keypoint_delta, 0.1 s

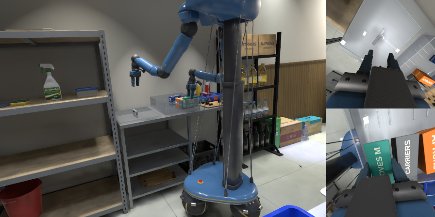R 224 314 1770, -16 98 -6, -37 0 93, 56. L -258 158 1729, -13 99 11, 62 0 78, 42. Base. Camera 1234, -2 22 98, 100 7 0

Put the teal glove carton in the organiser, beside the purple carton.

R502455497490500506495497498 L500500500500500500500500500 B500500500
